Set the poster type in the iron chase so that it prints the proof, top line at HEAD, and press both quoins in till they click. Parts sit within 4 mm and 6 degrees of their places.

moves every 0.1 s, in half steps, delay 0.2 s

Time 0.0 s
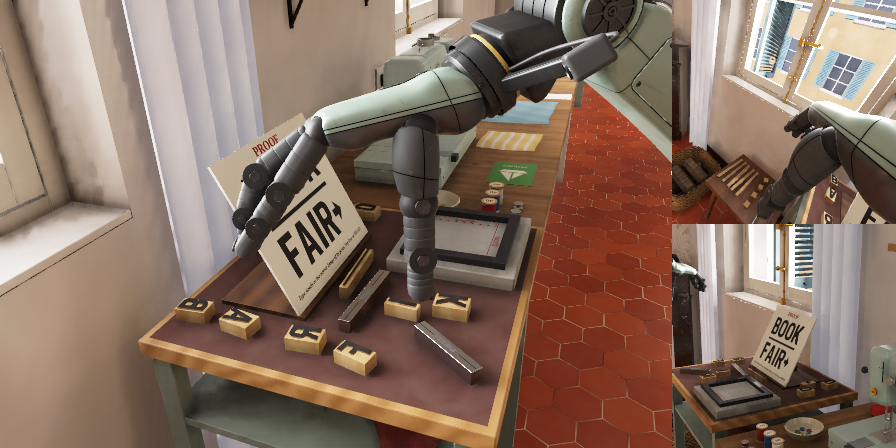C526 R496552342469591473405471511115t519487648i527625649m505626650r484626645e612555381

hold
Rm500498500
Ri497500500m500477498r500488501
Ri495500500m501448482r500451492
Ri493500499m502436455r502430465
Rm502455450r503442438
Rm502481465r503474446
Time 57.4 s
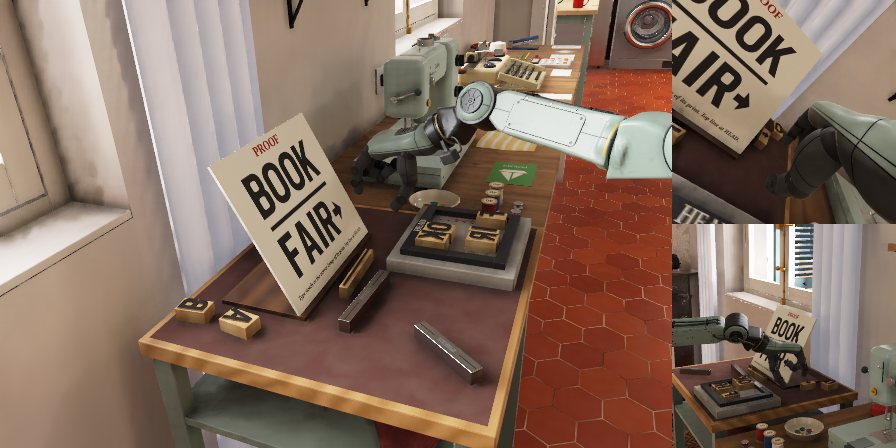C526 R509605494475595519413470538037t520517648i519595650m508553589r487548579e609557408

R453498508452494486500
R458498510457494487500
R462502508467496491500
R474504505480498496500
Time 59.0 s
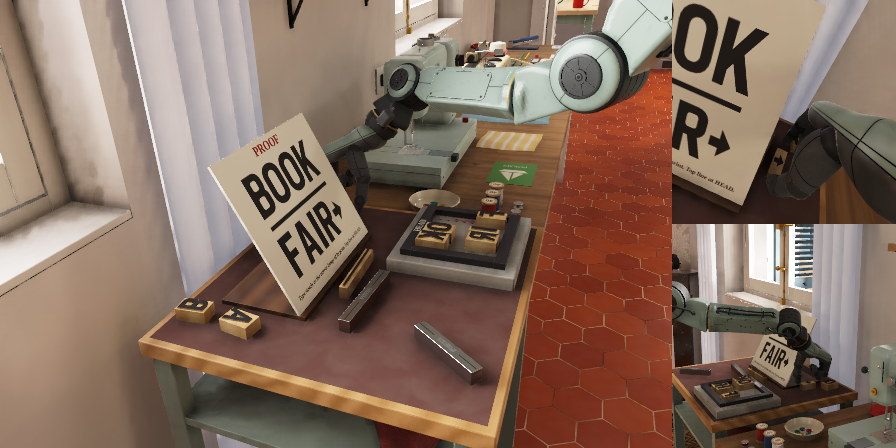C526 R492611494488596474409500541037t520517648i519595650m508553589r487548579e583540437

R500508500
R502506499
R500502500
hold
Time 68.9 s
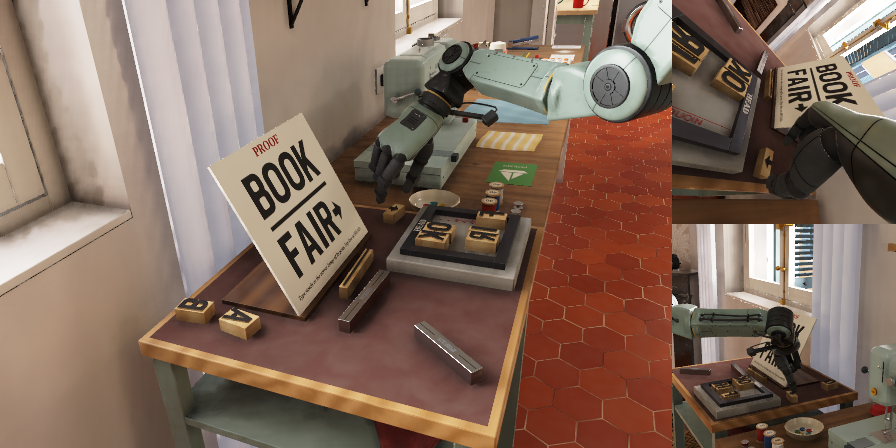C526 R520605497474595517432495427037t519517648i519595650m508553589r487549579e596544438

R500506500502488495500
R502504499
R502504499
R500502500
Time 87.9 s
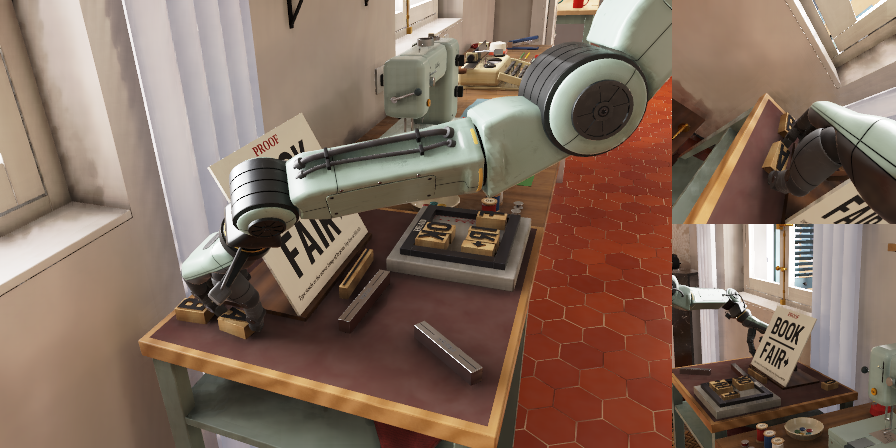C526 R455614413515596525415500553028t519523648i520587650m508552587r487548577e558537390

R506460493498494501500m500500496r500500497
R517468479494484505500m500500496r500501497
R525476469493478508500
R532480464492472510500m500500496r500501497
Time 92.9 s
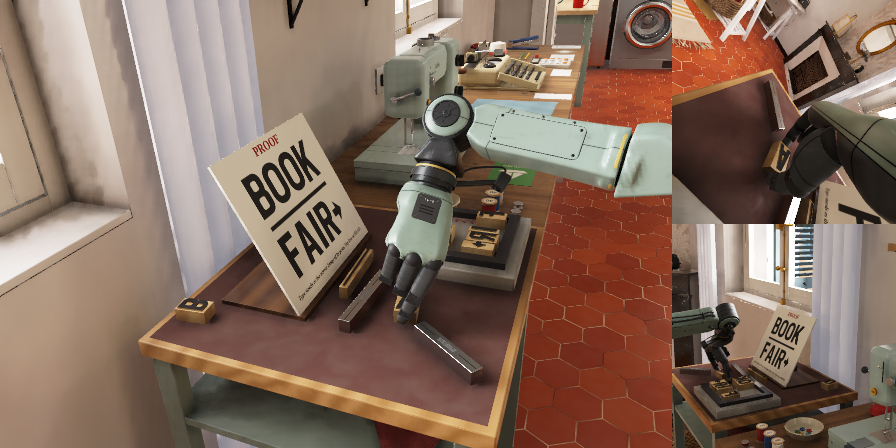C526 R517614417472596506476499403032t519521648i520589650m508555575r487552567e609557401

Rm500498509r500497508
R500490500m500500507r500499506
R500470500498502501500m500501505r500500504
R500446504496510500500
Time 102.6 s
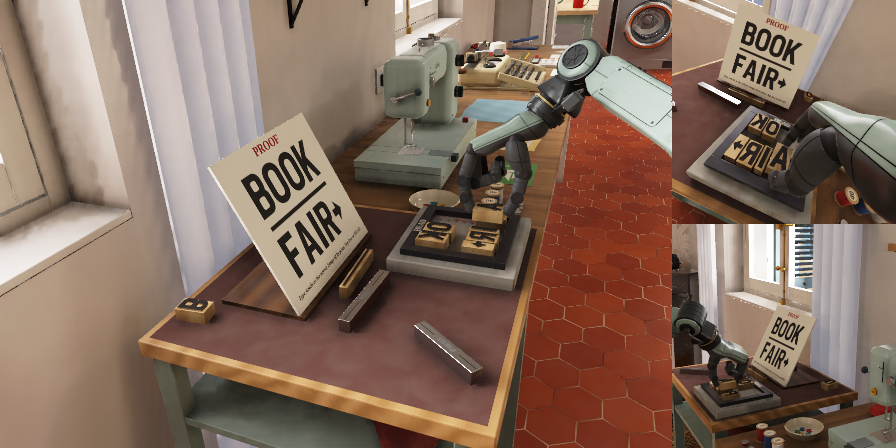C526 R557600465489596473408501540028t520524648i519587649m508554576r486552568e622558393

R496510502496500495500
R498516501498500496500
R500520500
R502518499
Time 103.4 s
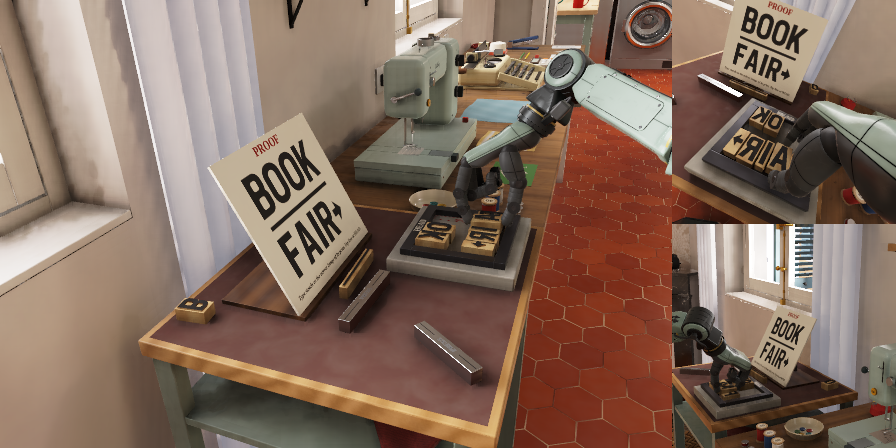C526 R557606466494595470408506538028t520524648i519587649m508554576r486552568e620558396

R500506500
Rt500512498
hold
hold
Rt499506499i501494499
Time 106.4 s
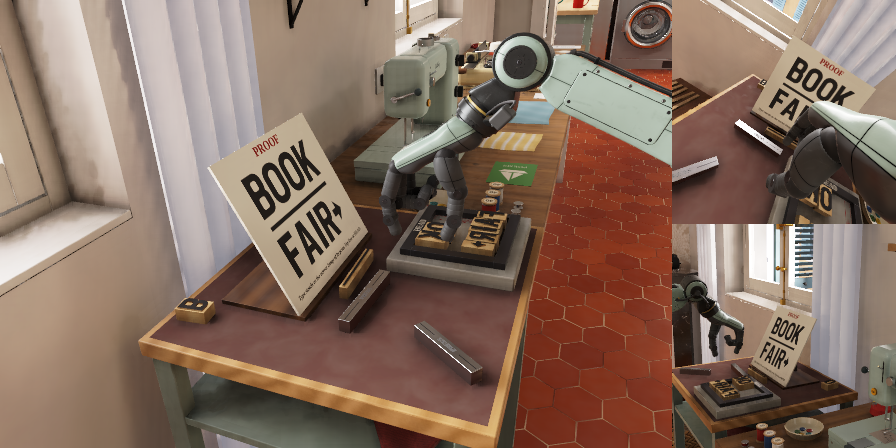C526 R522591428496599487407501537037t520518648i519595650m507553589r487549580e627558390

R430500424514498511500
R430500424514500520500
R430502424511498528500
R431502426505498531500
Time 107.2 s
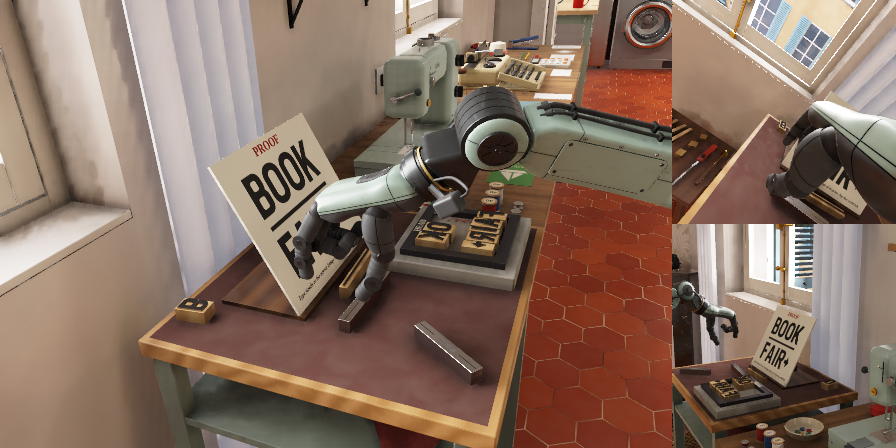C526 R491591396472596501410473534037t520518648i519595650m507553589r487549580e620558393

R400502527504498498500
R401500543507500492500
R402498544511502486500
R407498542514502483500
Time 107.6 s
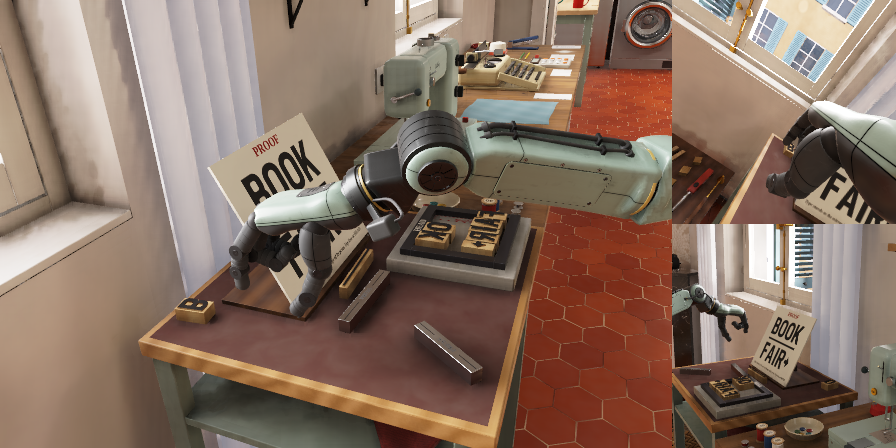C526 R470592394467594501411468532037t520518648i519595650m507553589r487549580e603557392

R412498538516502482500
R421498538517502479500
R432498544519502478500
R440500547518502481500
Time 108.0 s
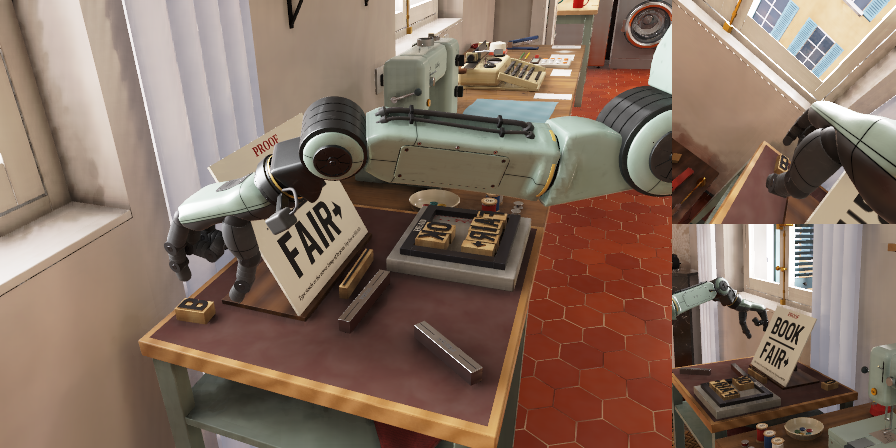C526 R450592402478597511408476530037t520518648i519595650m507553589r487549580e577549393

R459516556519502483500
R484542567519502483500
R501562556514500487500
R506564537
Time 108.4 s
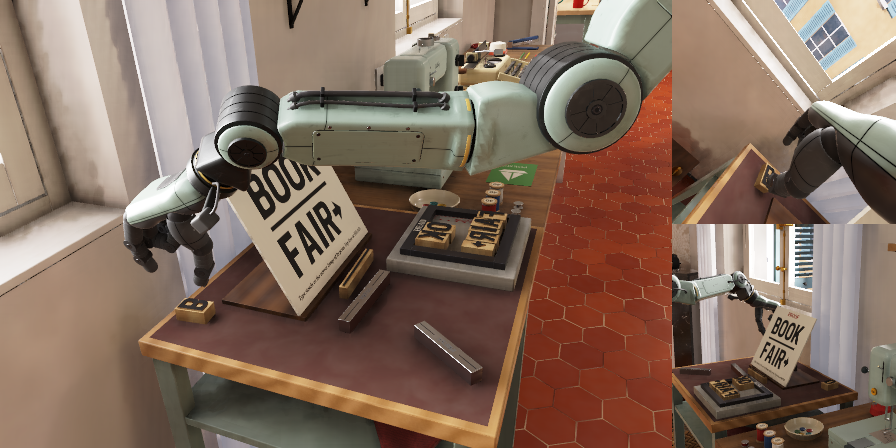C526 R437593412493597525405486529037t520518648i519595650m507553589r487549580e557536394

R505550522
R503530512
R502518504
hold
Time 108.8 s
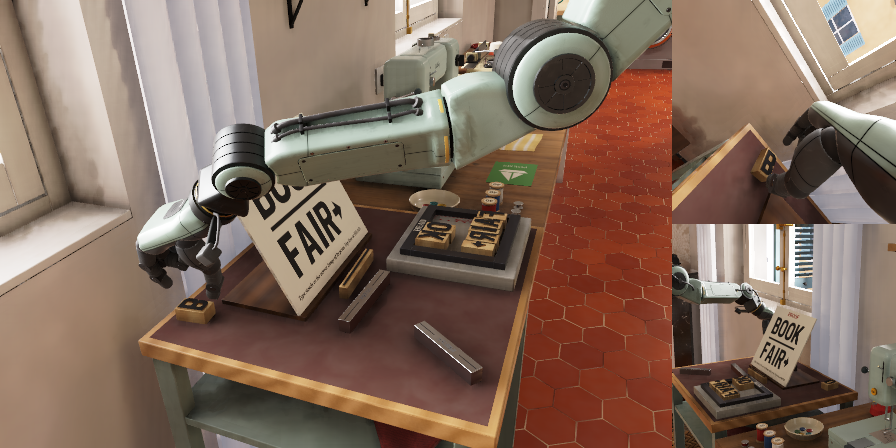C526 R438606421499595531404490528037t520518648i519595650m507553589r487549580e552531396

R501502502
hold
R501502502
hold
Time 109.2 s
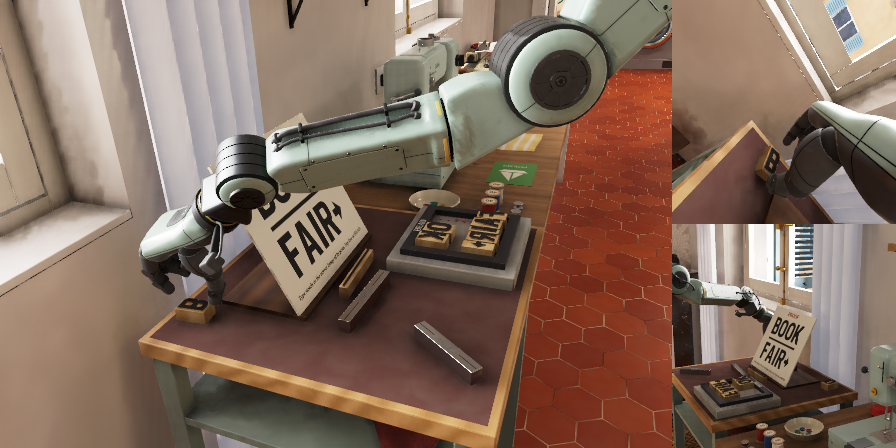C526 R438608421499595531404490528037t520518648i519595650m507553589r487549580e551530396

hold
hold
R501506502500502500500
R501514502501504502500
R500520500
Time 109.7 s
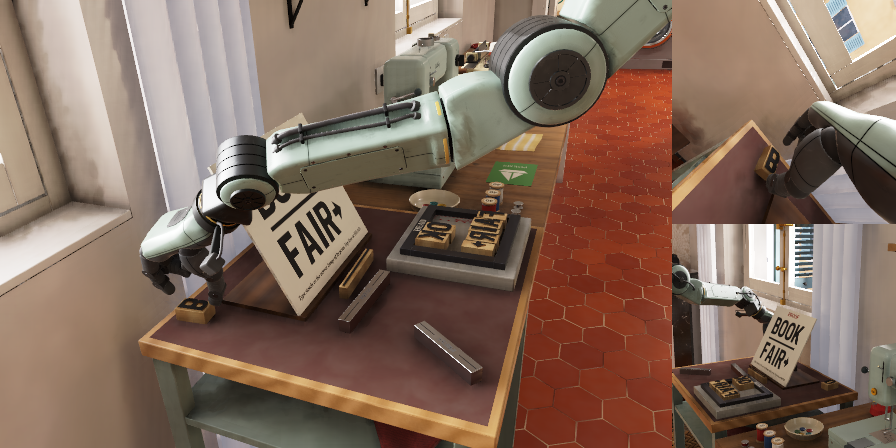C526 R438608421499595531405490528037t520518648i519595650m507553589r487549580e551530396

R498522501
R498520501
R502516499
R500508500
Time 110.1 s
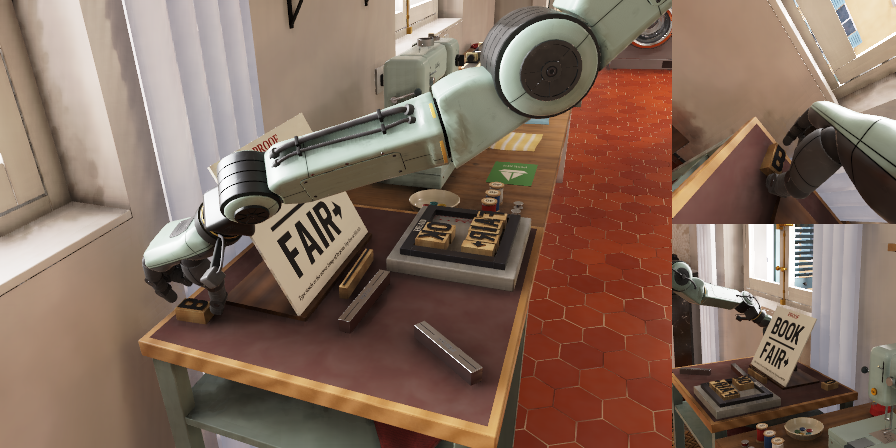C526 R438613422499595531405489529037t520518648i519595650m507553589r487549580e549528396

R500504500
hold
hold
Rt500503500i500497500
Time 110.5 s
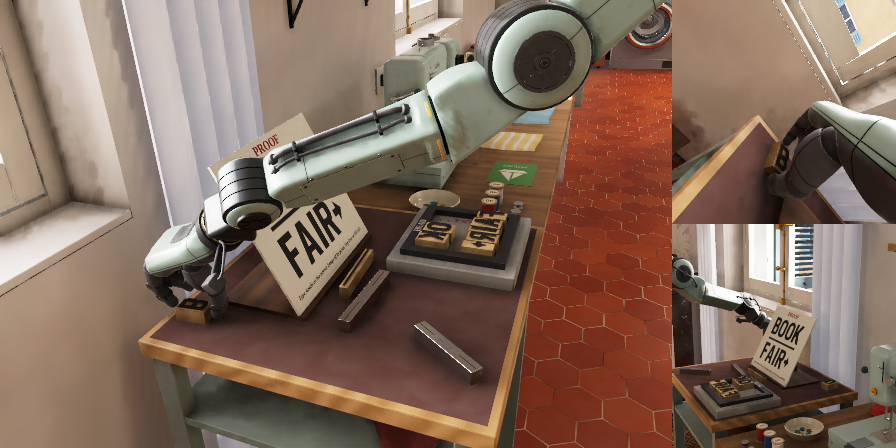C526 R438614422499595531405489529037t519518648i519595650m507553589r487549580e547526396

Rt500505500i500495500
hold
Rt500504500i500495500
Rt500504500i500495500
R500502500i500495500
Rt501501500i500498500
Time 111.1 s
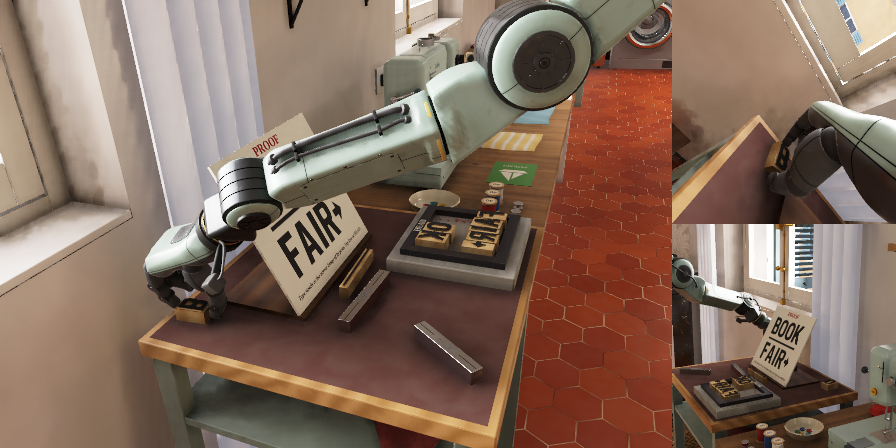C526 R438614422499595531405489529030t519522648i519590650m507553589r487549580e547526396

Rt501506499i501494499m500500498r500500498
Rt502511498i502489498m501500496r500500496
Rt502512498i502488498
R500492500t502513498i501487498m500500496r500500496
R500474500m500500496r500500497
R505462491499504503500i501488498m500500496r500500497
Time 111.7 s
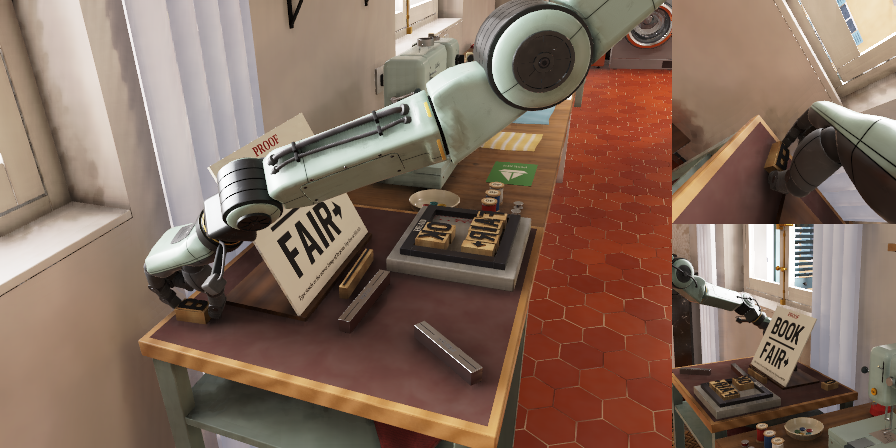C526 R438614422499595531405489529028t519523648i520588650m508553586r487549576e547526396

R516460477494512507500m500500496r500501497
R527466463490518511500
R540478447481528522500m500500497r500501497
R550492431476538529500m500500497r500501497
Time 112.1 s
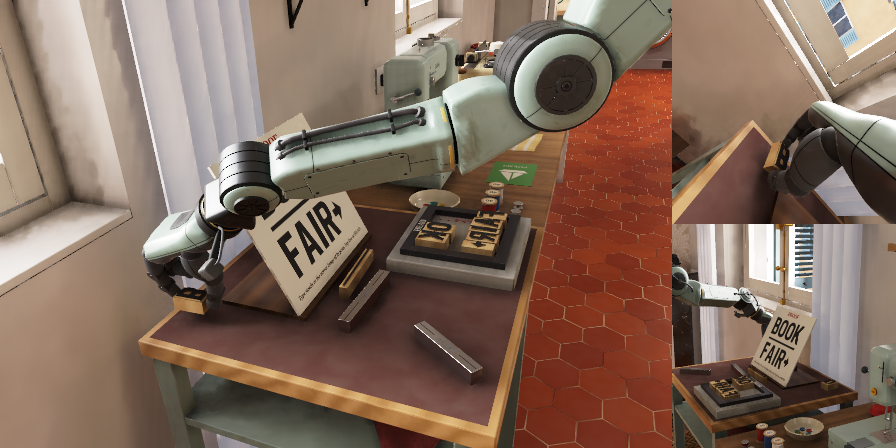C526 R439608419497596529407487534028t520523648i519587650m508553581r487549572e554533395

R556500424479544522500
R556500424482550513500m500501498r500501498
R563500434485554505500
R574502449488558497500
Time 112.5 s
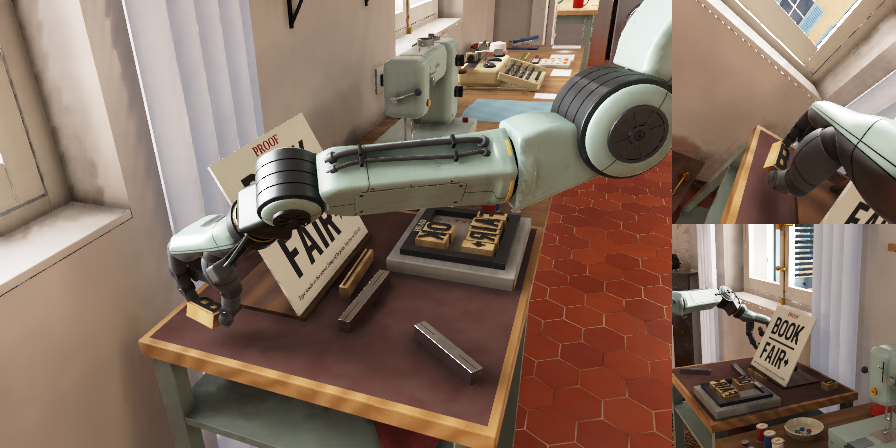C526 R449605405486598516422480559028t520523648i520587650m508553577r487550569e569544389

R584500468491558491500
R587498485496554482500
R584502491501548469500
R574502493508544459500
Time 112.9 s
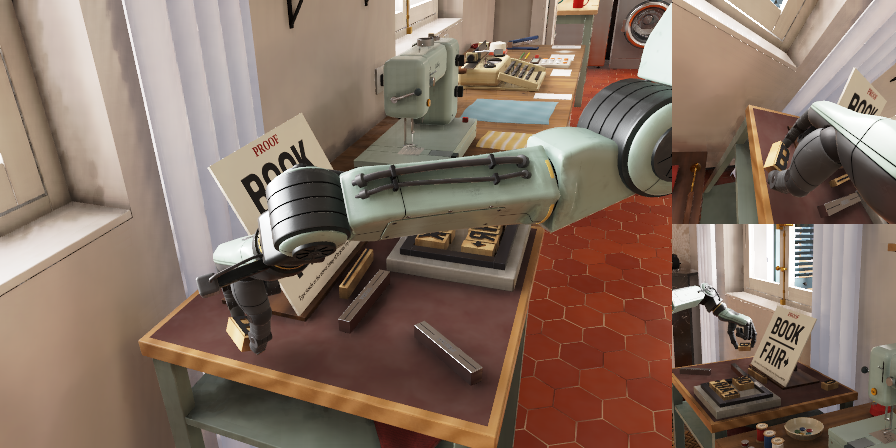C526 R466605394491599511454486588028t520523648i520587650m508554576r486551568e573545382

R563502494509536461500
R553502496508526470500
R537504499504516480500
R518506501502510490500t500513498r500501500
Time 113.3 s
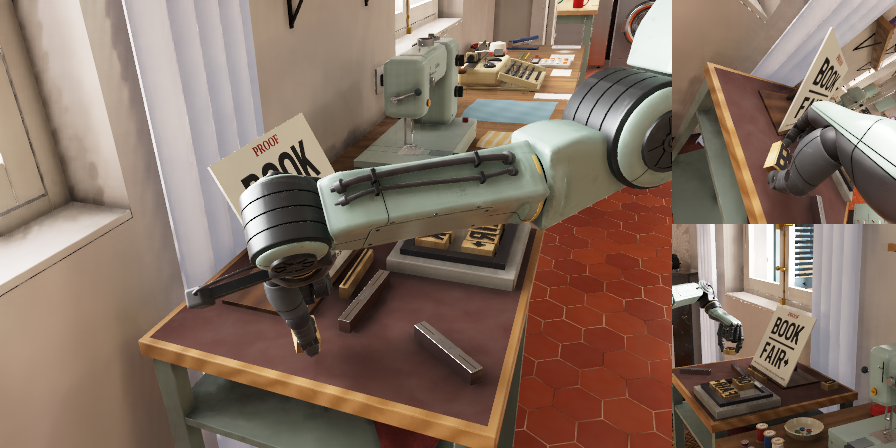C526 R484605393518597513481490598028t520523648i520587650m508554576r486551568e566541378

R507506501
R502504499
hold
R500500500
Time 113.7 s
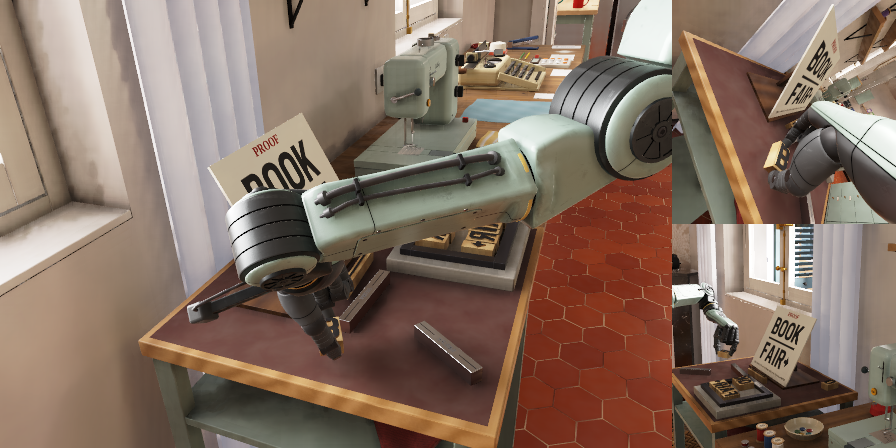C526 R490607393528595514489489599028t519523648i520587650m508554576r486552568e563538377

hold
hold
hold
R499506498498500501500
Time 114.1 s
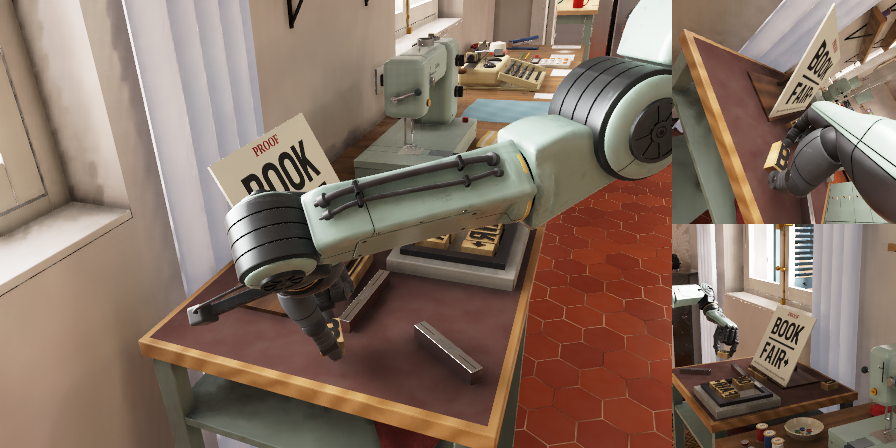C526 R490607392528595514489489599028t519523648i520587650m508554576r486552568e562538377

R499512498496500502500
R500518500496502502500
R501520502
R500520500
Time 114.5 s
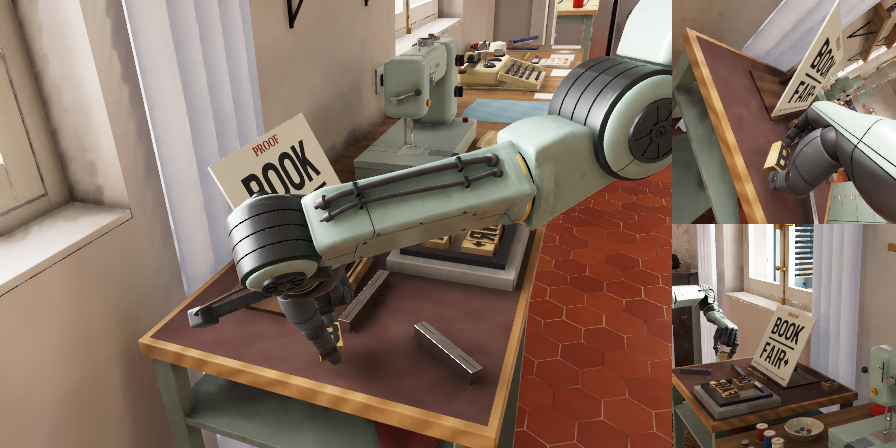C526 R489609392528595512489491599028t519523648i520587650m508554576r486552568e563538377

R500518500
R500514500
R500510500
R500506500
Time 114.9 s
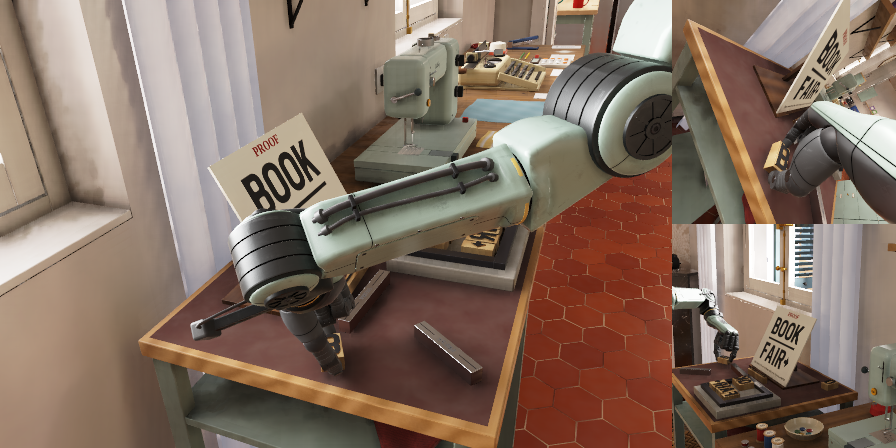C526 R489613392528595512490491599028t519523648i520587650m508554576r486552568e561537377

R500506500
hold
hold
Rt500510499i501491499
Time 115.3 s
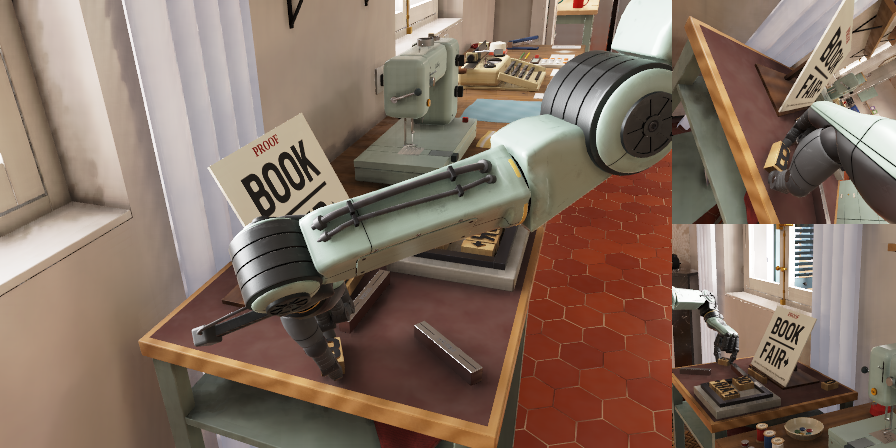C526 R489614392527595512490491599028t519523648i519587650m508554576r486552568e561537377

Rt500503500i500497500
Rt500499500i500501500
hold
Rt500499500i500501500
Rt500499500
Rt500497500i500503500
Rt500495500i500505500m500499504r500498503
Rt501494500m500499507r500497507
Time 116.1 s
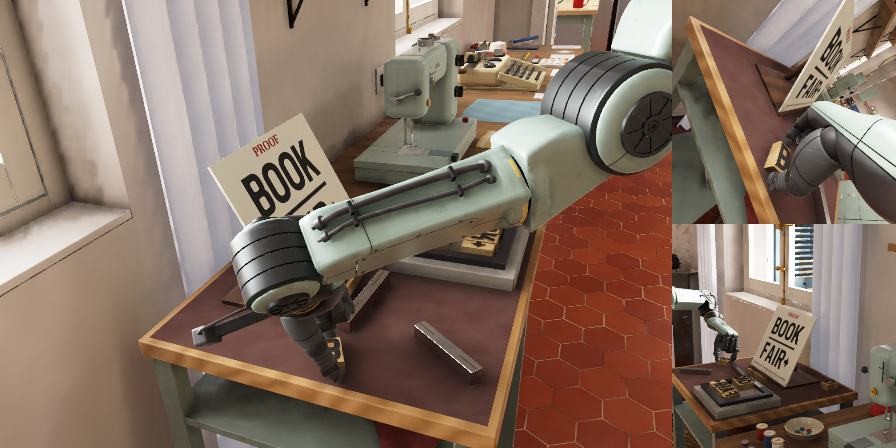C526 R489615392527595511490491599031t519521649i519590650m508554576r486552568e561537377

Rm500500507r500497508
R500498500m500500507r500499507
R500482500500498500500t501498500m500500506r500500505
R500468500498492501500t500501500m500499505r500500503
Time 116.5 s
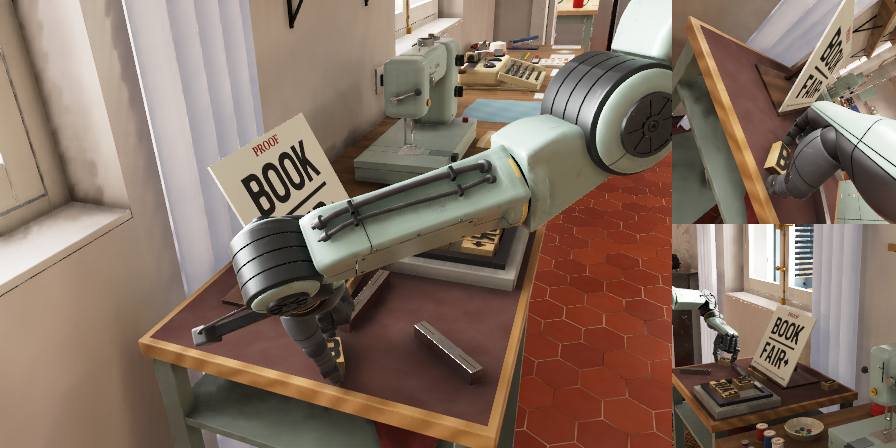C526 R489614392527595511490491599039t519516648i519594650m508553583r487549575e561537377

R502474499492476501500t500502500m500500503
R503488501487460501500r500500501
R503496503483450501500
R502496504481442502500t500501500
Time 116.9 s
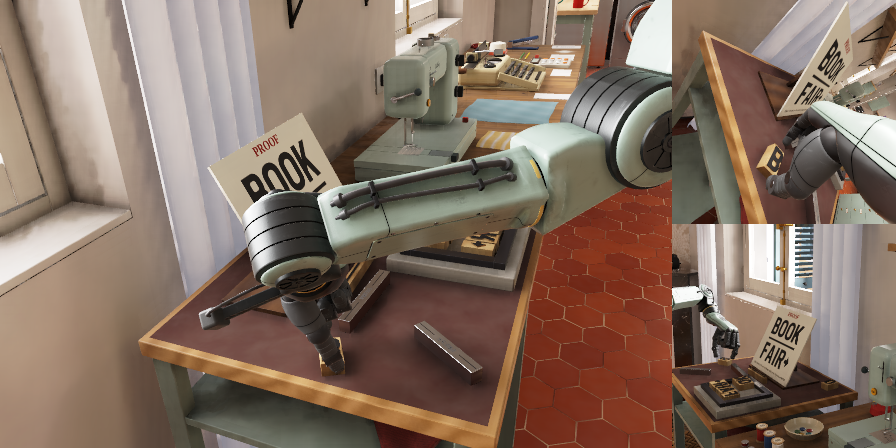C526 R489610392526596511477495597038t519516648i519594650m508552589r487549579e566541378

R501496502480436505500
R503496501480432505500
R503496501483432506500
R503498501483434506500
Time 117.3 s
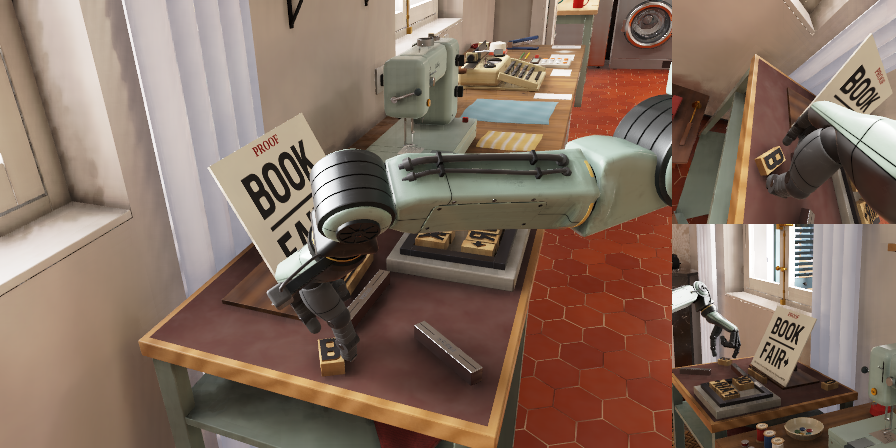C526 R489609392520598507436508577037t519517648i519594650m508553589r487549580e583550385

R503498501484436507500
R501498502485438507500
R501498502485440507500
R501498502486440508500
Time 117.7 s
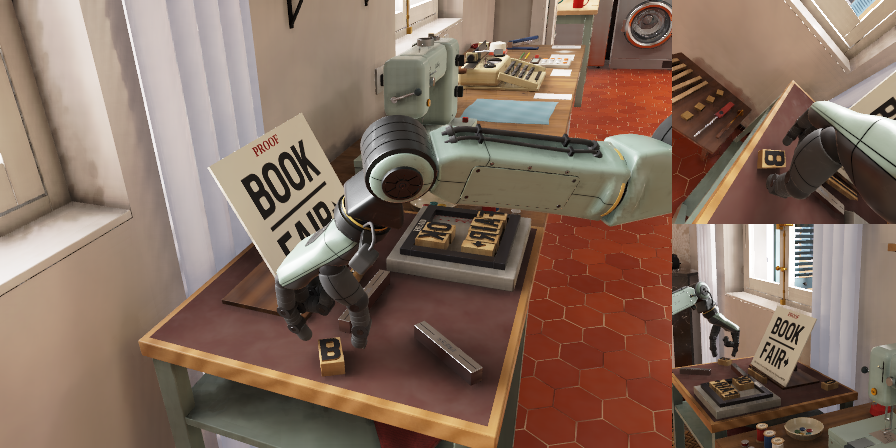C526 R490608392514599504407512535037t519517648i519594650m508553589r487549580e596555391

R501500502488442508500
R501500502491442509500
R500498500491442509500
R503498501491442509500
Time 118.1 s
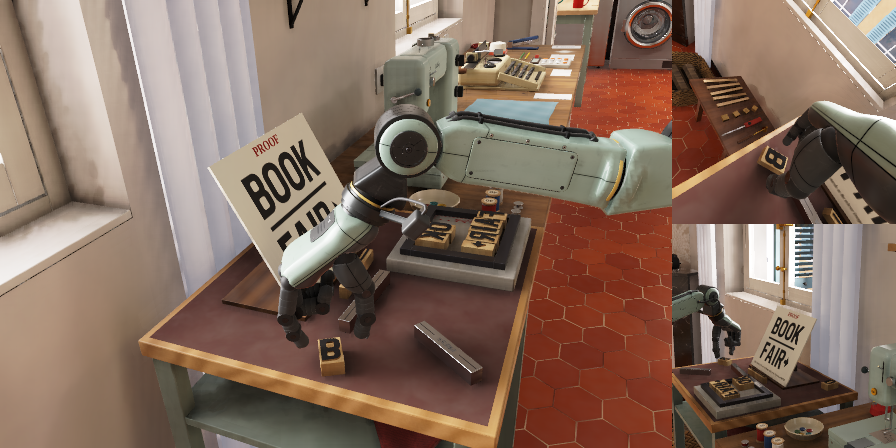C526 R490608392508600501401508489037t519517648i519594650m508553589r487549580e600556394

R501500502491442509500
R501500502493440508500
R501500502493438510500
R501500502494434511500
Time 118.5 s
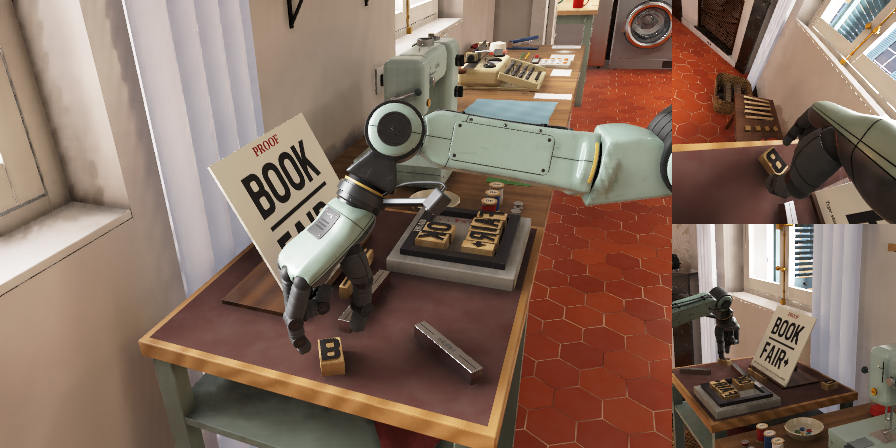C526 R490607392501600497416499446037t519517648i519594650m508553589r487549580e597555398

R503500501496432511500
R501500502499432512500
R501500502499430512500
R503500501499432512500
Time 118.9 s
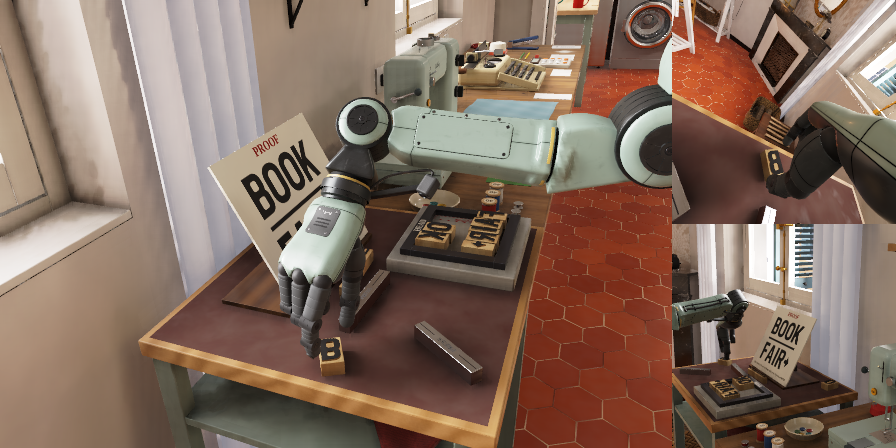C526 R490607393494600493453491412037t519517648i519594650m508553589r487549580e587552402

R503500501500442511500
R503502501501454508500
R501502502502468505500
R500502500501482502500
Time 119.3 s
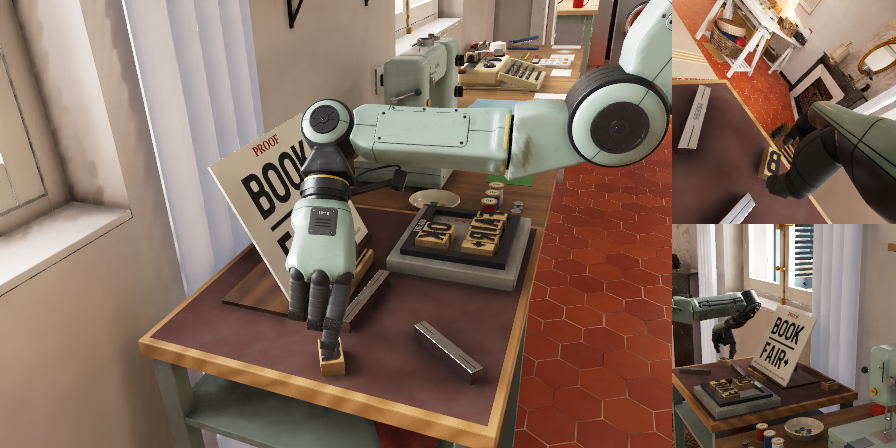C526 R490607393488599489499489401037t519517648i519594650m508553589r487549580e575547406

R500502500500492500500
hold
hold
hold
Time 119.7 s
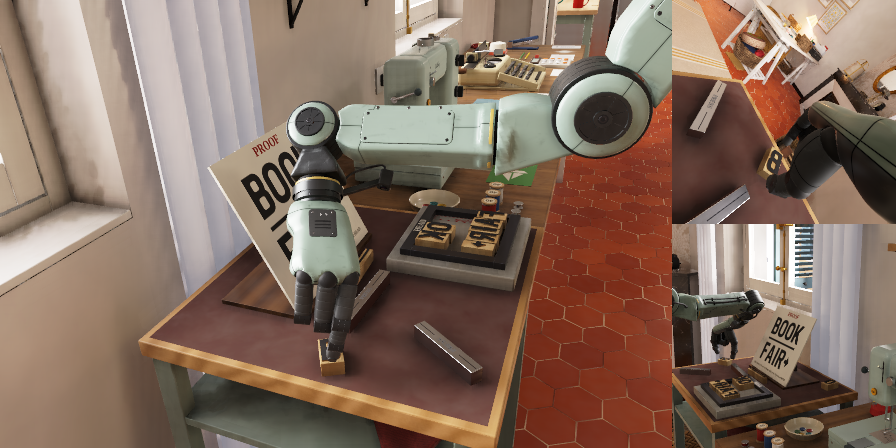C526 R490608393488599488512490401037t519517648i519594650m508553589r487549580e571544407

hold
R499508498500502500500
R498516496
R500522496
R499522498
R500520500
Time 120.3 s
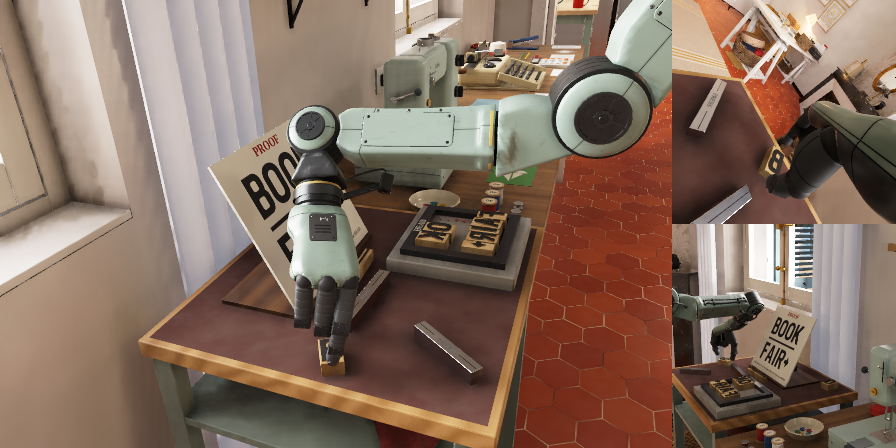C526 R490610392488599488511490401037t519517648i519594650m508553589r487549580e570544407

R500514500
R500510500
hold
R500504500
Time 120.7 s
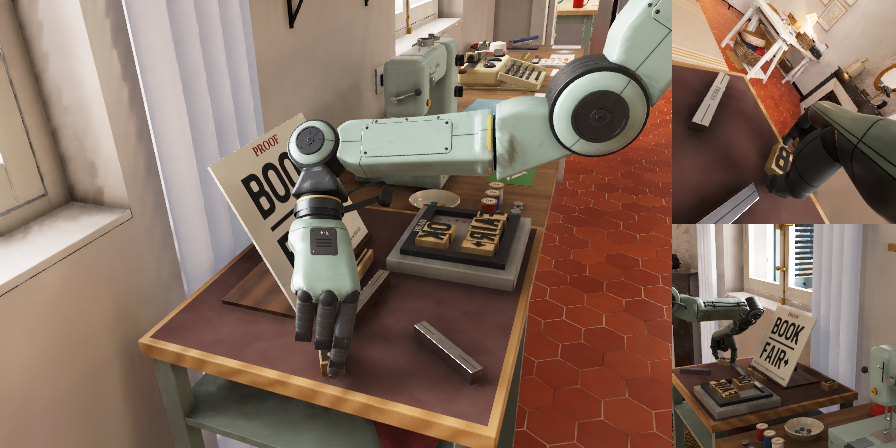C526 R490614392488599488511490401037t519517648i519594650m508553589r487549580e570543407

R500504500498500501500
hold
hold
R500504500500500500500t499503500i500496500
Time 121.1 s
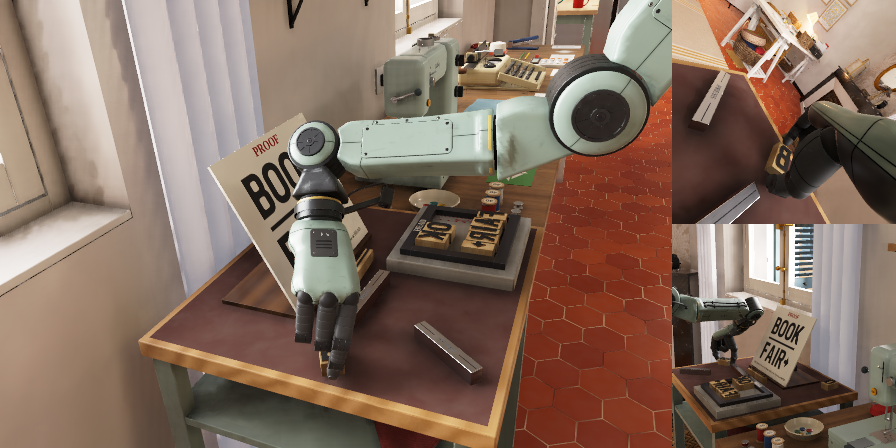C526 R490614392487598488511490401037t520518648i519594650m508553589r487549580e570543407

Rt499504500i500495500
Ri500495500
Rt500504500i500495500
Rt500504500i500494500
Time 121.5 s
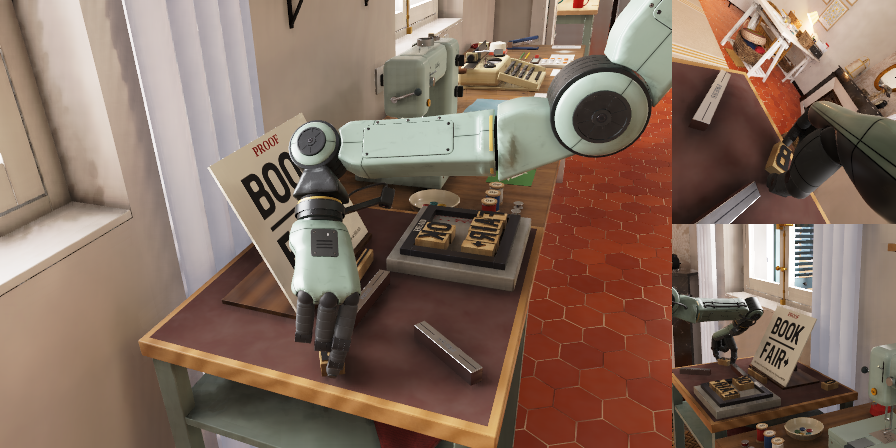C526 R490614392487599489511490401033t519519648i519591650m508553589r487549580e570544407

Rt500504500i500495500
Rt500501500i500498500
Rt501506500i501495499m500500499r500500499
Rt501511499i502490498m500500496r500500496
Rt501514498i502488497
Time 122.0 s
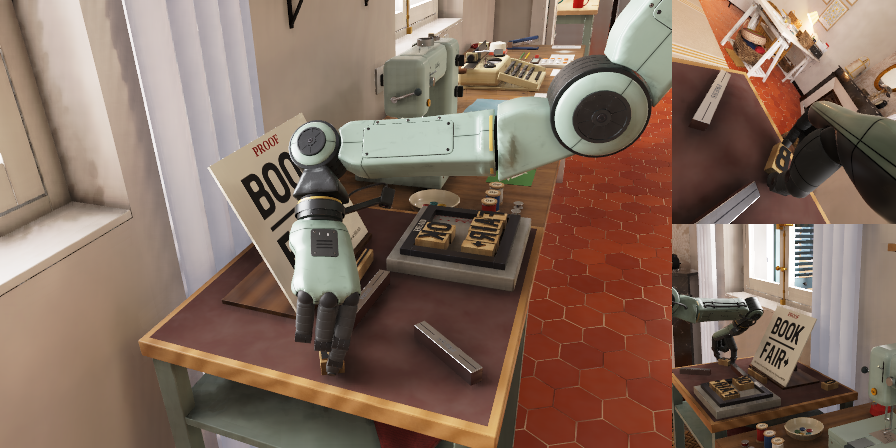C526 R490614392487598489511490401031t519520649i519587650m508553589r487549580e570544407

R501492497m500500496r500500496
R501474497t501514498i501488498m500500496r500500497
R506456508500506500500t501514498m500500496r500500497
R516446526501518502500m500500496r500501497
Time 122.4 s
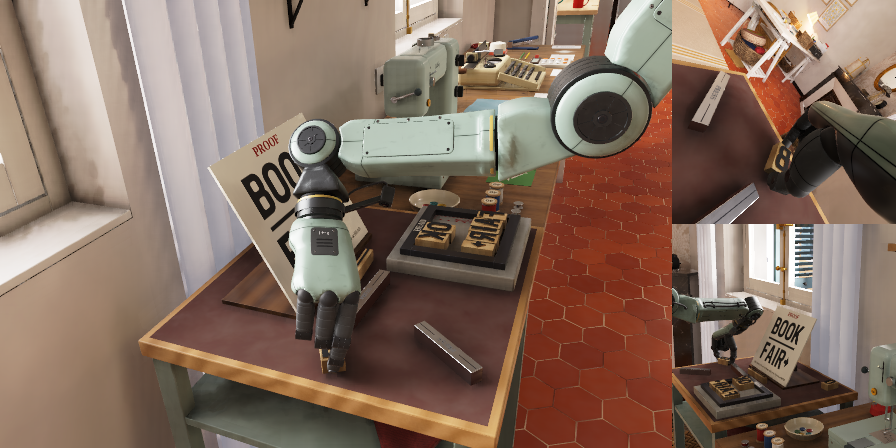C526 R490613392487598489511490401029t519521649i520585650m508553584r487549575e570544407

R526448539502528505500
R536462550504534509500m500500496r500501497
R541474556506540513500
R547484564505546515500m500501497r500501497
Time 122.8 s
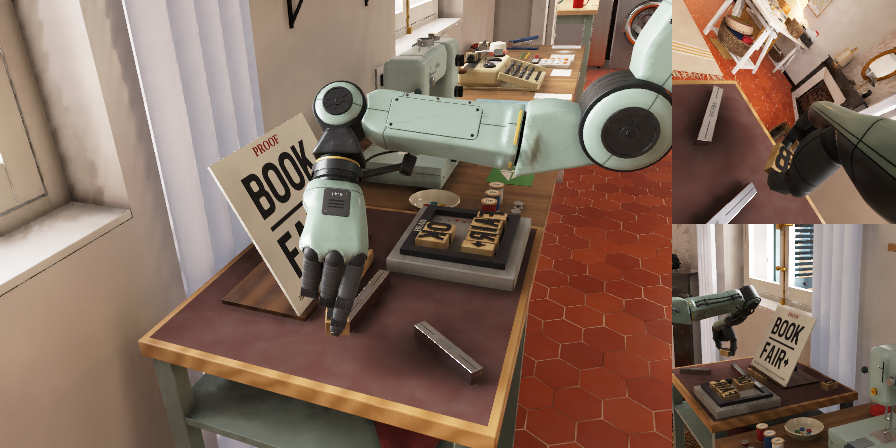C526 R494602399482598493496492400028t519522649i520586650m508553580r487550571e579548407

R553494575504554518500
R557500582500560515500
R558500584493562510500
R556502585490564507500
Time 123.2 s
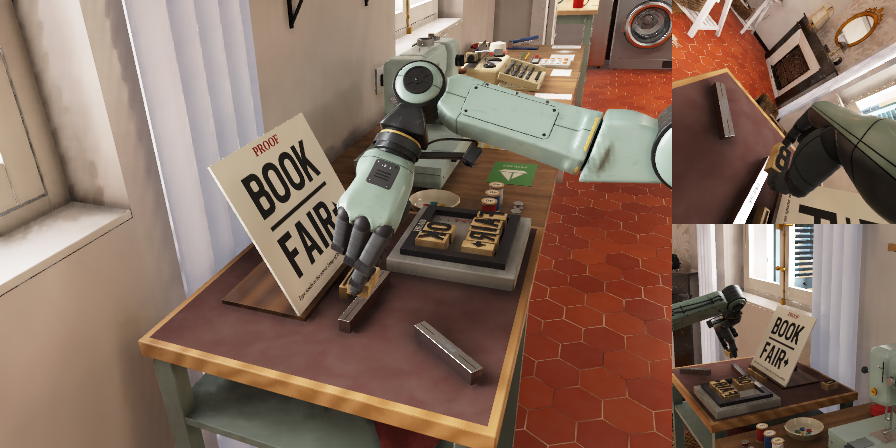C526 R503599414470595504461492409029t519522649i520586650m508554576r486551568e601556404

R551502584489566505500
R550502583488566503500
R552500582489566500500
R551500584489564496500
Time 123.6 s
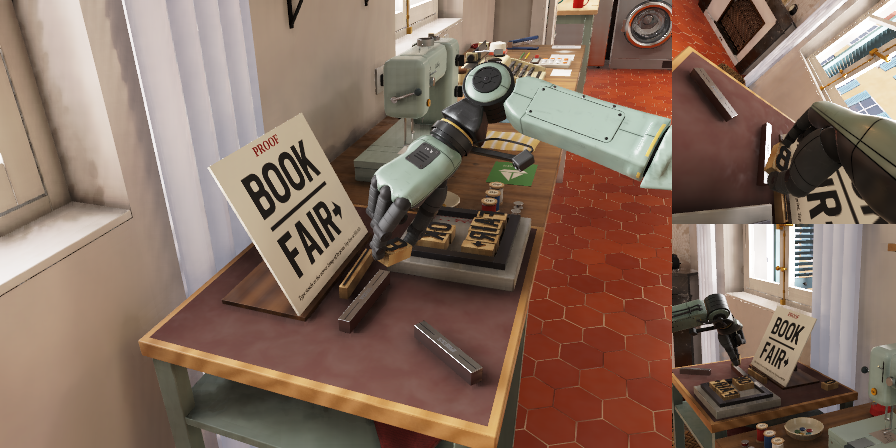C526 R515599433470595510423482439029t519522649i520586650m508554576r487551568e617558397

R549500585490564492500
R549500585491564491500
R551500584492562493500
R551502584496558491500
